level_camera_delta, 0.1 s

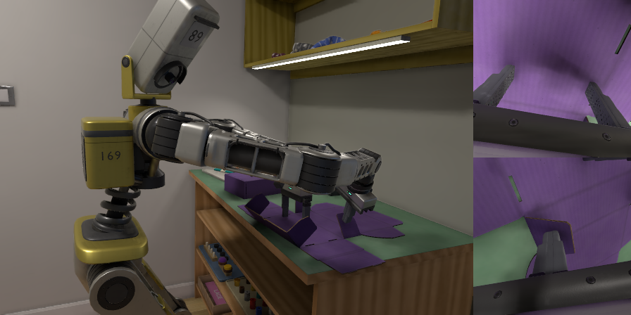R 340 342 955, -3 91 42, -40 -40 82, 0. L 203 385 1060, 0 100 0, -44 0 90, 100. Base. Camera 400, 0 17 99, 100 -2 0

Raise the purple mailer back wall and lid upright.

R523472489490500495501 L499512501500500500501 B500500500
